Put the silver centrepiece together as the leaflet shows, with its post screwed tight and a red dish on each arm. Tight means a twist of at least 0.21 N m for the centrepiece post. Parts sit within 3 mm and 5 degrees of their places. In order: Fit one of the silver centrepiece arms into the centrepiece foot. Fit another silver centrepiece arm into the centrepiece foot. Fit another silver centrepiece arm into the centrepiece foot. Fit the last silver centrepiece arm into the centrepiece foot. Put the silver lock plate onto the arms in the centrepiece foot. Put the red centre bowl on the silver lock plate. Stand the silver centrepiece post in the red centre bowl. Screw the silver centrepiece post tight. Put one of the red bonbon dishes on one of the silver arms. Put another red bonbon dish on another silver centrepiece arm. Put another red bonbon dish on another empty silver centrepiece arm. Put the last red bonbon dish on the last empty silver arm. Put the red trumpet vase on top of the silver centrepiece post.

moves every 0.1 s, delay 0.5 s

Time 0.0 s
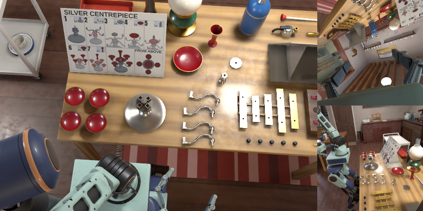C571 R530765283551510585415488552138e445688243

hold
Re505497502
Re512494505
Re517492507
R497494500499499499460e517487517
R492480500497497498460e522478538
R491469503494495497460e530472556
R497465511492493496460e541475566
R509470519492491494460e548484563
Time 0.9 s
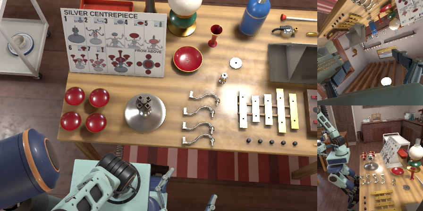C571 R530765283551510585415488552138e447686244

R525484528491489493460
R537497534491488492460
R540503535491487491460
R538506532490487490473
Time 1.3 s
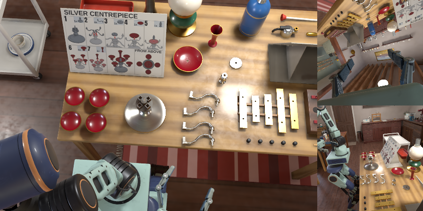C571 R527756284547515587413495549112e458677260

R536507528490488490500e483507449
R537509527490489490500e501510455
R537510527489489490500e515511462
R534509526489489489500e522510471
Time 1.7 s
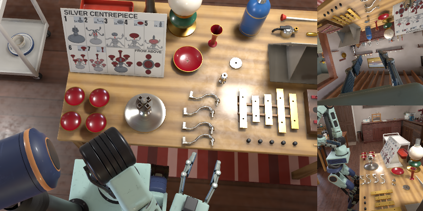C571 R539751296534525591406510533054e476673283

R532509527490490489500e526509480
R531509529490490489500
R528507528490489490500
R525506529490489489500
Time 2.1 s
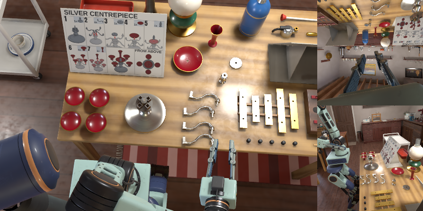C571 R554754309520534592404526511034e470676262

R523506531490489489500
R520505532490489489500
R517503533490489488500
R513502533491489488500
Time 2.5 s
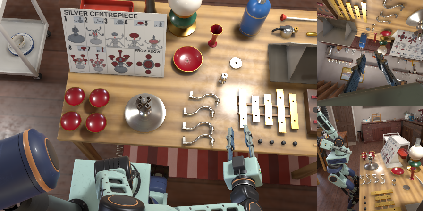C571 R566758321510545589409541489034e483681251

R509501534491489489500
R506499535491489489500
R501498535491488488500e508495525
R497497534491489488500
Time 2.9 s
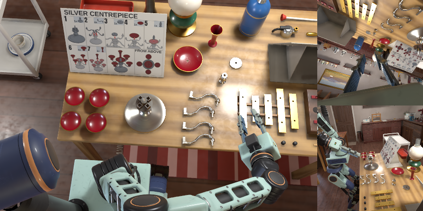C571 R575760335502556583421551467034e496684252

R494497533491489488500
R491499532492489488500
R490502532492489488500
R489507530492489488500
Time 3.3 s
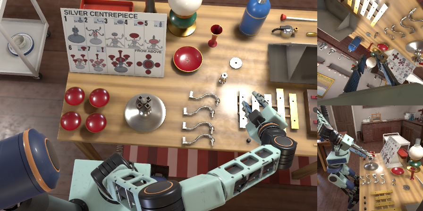C571 R578760350498567574438558447034e505685259

R487512528491489488500
R486518525491489488500
R485522521492489487500
R486525517492489487500
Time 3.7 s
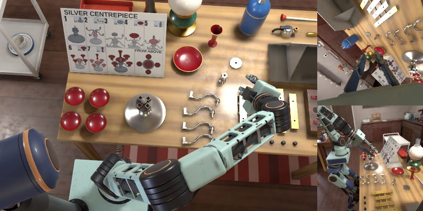C571 R575760364499576565460559430034e506683269

R486528513491489488500
R486531510491490488500
R486532507492490487500
R486532504492490487500
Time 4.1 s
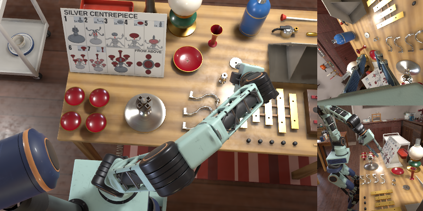C571 R569766376503584554483554418034e506682278

R487534502491490487500
R488536501491490487500
R487537501491490486500e499501523
R487536501491491486500e499502525
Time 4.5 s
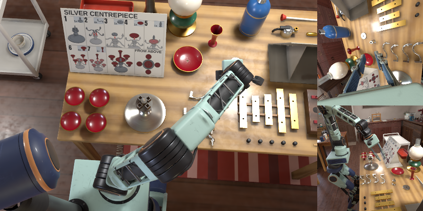C571 R562779381512589545507544411034e506681285

R488535501492492488500e497503530
R488534501492493488500e498505530
R489532501493493489500e506509526
R490530502494494490500e514512522
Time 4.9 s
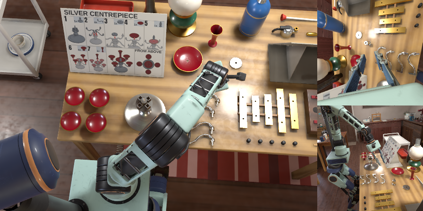C571 R557794382523590536529529409034e504680293

R490529502495495491500e519515519
R491525503496495492500e521516516
R495514502498497495500e515511509
R498505501
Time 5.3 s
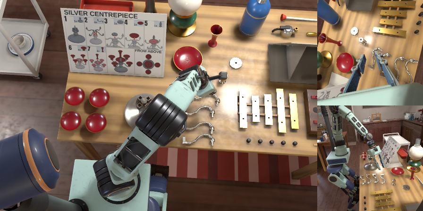C571 R550810382535589529544512411034e504682305

hold
hold
R498512500e512509503
R496523501e527520505
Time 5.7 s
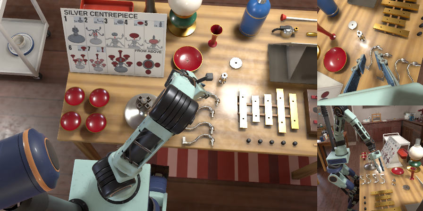C571 R546822382543587526552500414034e511688314

R499529502e537529504
R503530503e540534502
R506528503e536534500
R507523504e530531498
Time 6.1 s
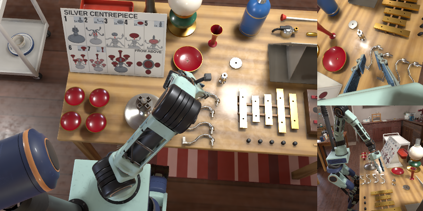C571 R546823382544586526552499414034e513689314

R506519503e526528496
R504515502e521524494
R503509501e512515495
R502505499499500500472e505507498
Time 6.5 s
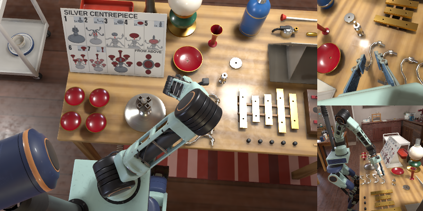C571 R546835383543586525552499414034e527701317

Re502504501
hold
hold
hold
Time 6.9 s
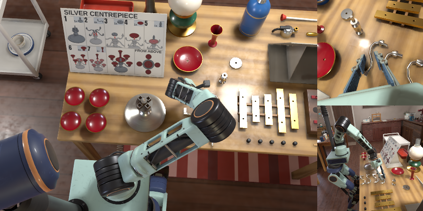C571 R547842384544586526552500415034e538712315

hold
hold
hold
R497491490e502496487
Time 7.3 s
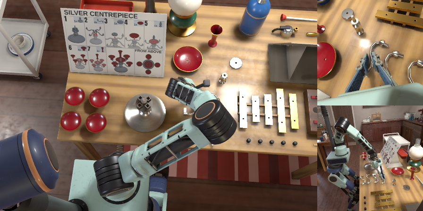C571 R547842385543586526552500415007e539714314

R492477482e497484477
R488463479e484468473
R485458477e471458473
R484455475500500500500e460452471
R484453474e450450470
R484452473497501500500e437450472
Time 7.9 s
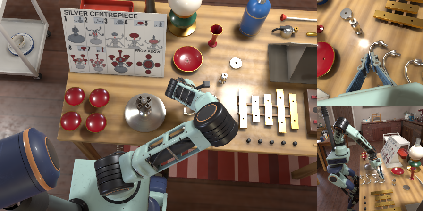C571 R547839382543587525552499415006e540713312

R483454474495501499500
R485463479493501499500
R488475485493501499500
R493488493495501500500
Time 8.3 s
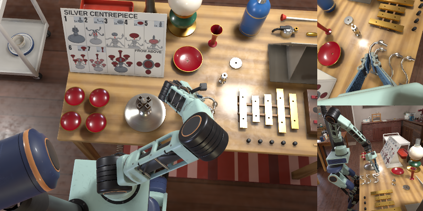C571 R541821372544586526552499415006e529697300

hold
hold
hold
R502486494496505497500
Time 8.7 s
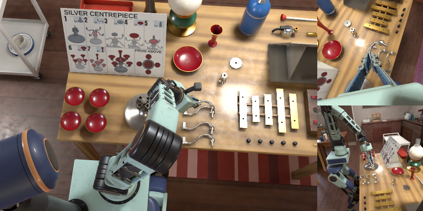C571 R535803362545587520551493414006e501678289

R504474488491511495500
R503469487489513494500
R503469487488513494500
R503469486488513494500
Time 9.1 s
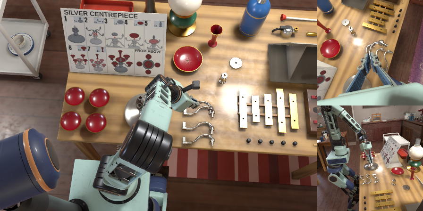C571 R534802361545587517551490414006e495677289

R503469486489513494500
R504469486489514494500
R504469486488514494500
R504469486488513494500
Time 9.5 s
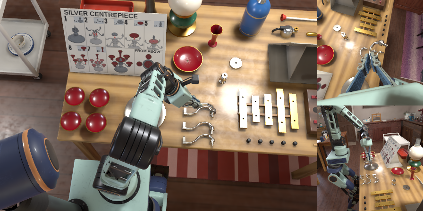C571 R536792356553585499537476410006e490675290

R503471487489512494500
R502482492493508496500
R501494497
hold
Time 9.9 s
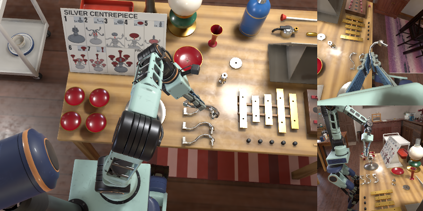C571 R537778351557578475516459410006e490676294

R500500499499500499500
hold
hold
R491491491499498500500
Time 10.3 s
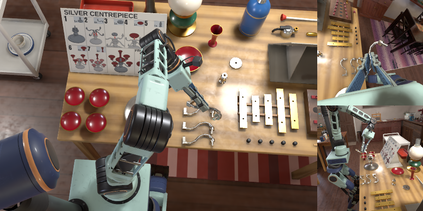C571 R538769347557570457502447415006e496678299

R482484483497496501500
R473486481495495501500
R469494483493495502500e417493498
R466499484493495503500e412500501
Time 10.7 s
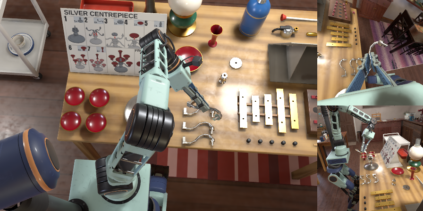C571 R538769346558569457501446416006e497678300

R458503482491495505500
R453507482489496507500
R450510485488500509500
R455508493488502509500e511499510
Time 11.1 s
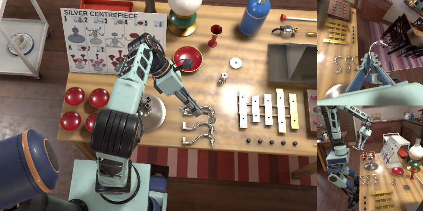C571 R530764340559568457507442419006e480674295

R473504503491503507500e504502520
R490501511494503506500e491505525
R496501514495503506500e481509527
R497501515496503505500
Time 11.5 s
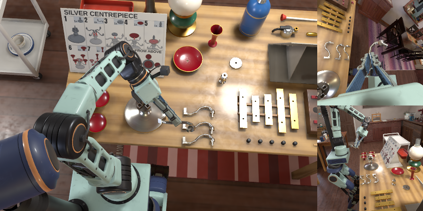C571 R512766332558565451516432428006e451675294

R497500515496503504500
R500499520495504506500
R505499528492507510500
R509503533491509512500
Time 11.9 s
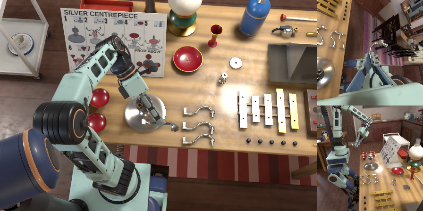C571 R502768334550564441521425437006e450676301

R510510532491510513500
R507517525492510513500
R505523518493510514500
R502527511494511513500
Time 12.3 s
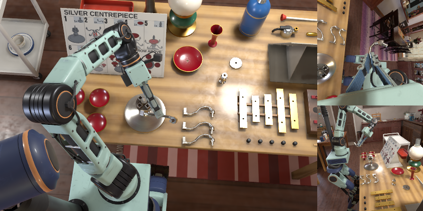C571 R501768342541563434524423442006e441682315

R500528504495511513500
R497529500495511513500
R496529498495511514500
R496530497495511514500
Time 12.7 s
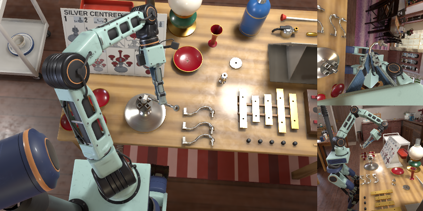C571 R505773354518558421531420449006e443696342

R497529496496511513500
R497527496497510512500
R497525496497509511500
R497523497498508509500
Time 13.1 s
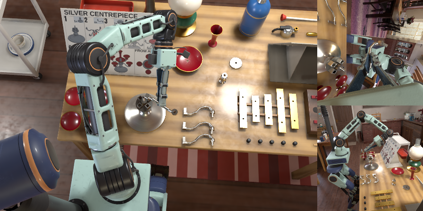C571 R504786356493552415539423450006e454709358

R497520497498507508500e515521509
R498515498499505506500
hold
hold
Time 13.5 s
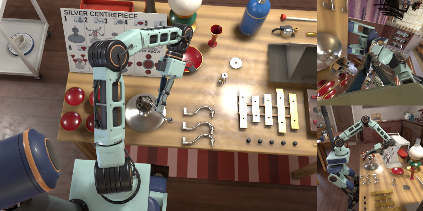C571 R503798355470542414546427449006e466720366

hold
R501501501502500497500
R502502502505500495500
R501502502506500494500
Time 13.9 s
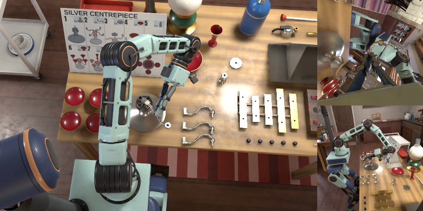C571 R502806354458536416549431447006e473729371

R501502503505501495500
R501504503503500497500
R501506501502500498500
R500506500
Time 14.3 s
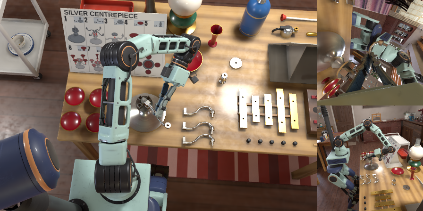C571 R502806354459539417547431445006e473729370

R500504499
R500503499
R500503499
R500504500
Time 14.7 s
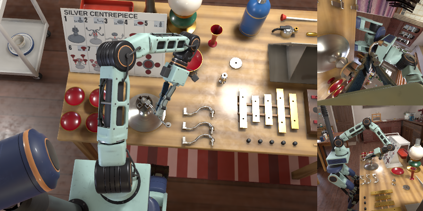C571 R502808355462546420542432440006e471725369

R500504501
hold
hold
hold
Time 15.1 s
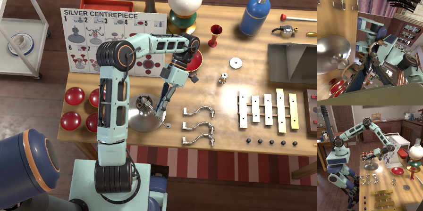C571 R502809355462547421542432440006e471726369

R500503500
R500507500
R500509500
R500508500
R500506500
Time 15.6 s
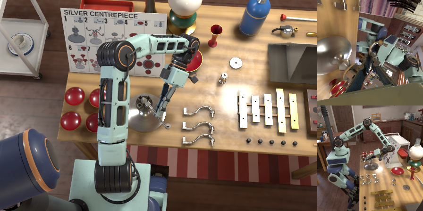C571 R502811355462547421542432440006e471727370

R500504500
R500502500
hold
R500501500499500499500
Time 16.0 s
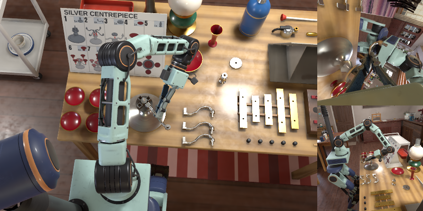C571 R502814355462547421542432440006e471728370

hold
hold
R500501500500500500522
hold
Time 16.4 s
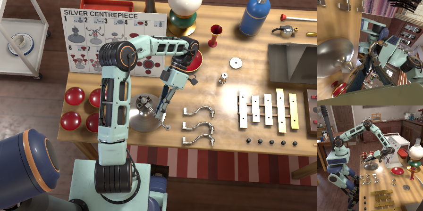C571 R502815355462547421542432440006e472729371

hold
hold
R500499501
R503495506
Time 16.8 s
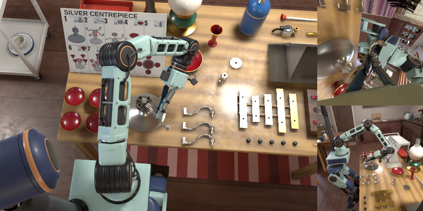C571 R502815355462547420541431440006e472730371

R506491511
R508487515
R508487516
R505492510
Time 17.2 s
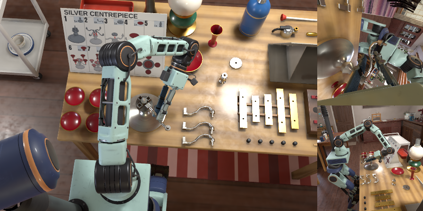C571 R502815355462547420541431440028e472730371

R501497503
hold
hold
R505505500504499497505
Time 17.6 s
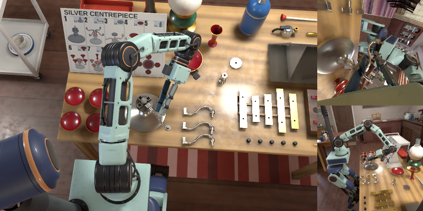C571 R505811360462547420541431440028e474730371

R510510500508498494500
R512512499511497492500
R514513499513496490500
R514513499514496489500e482481492
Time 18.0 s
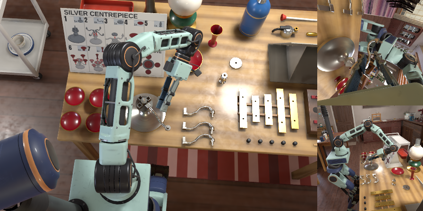C571 R506809362462547420541431440028e475730371

R514512500514496488500e481480490
R513510502515496488500e482477488
R513508502515496489500
R514507503514495489500
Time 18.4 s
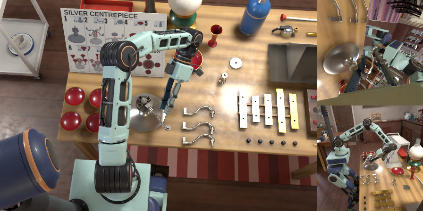C571 R510814362469559426537436433033e473726369

R514506503514495488500
R514504504515496488500
R514503505514496489500
R514502506514496489500
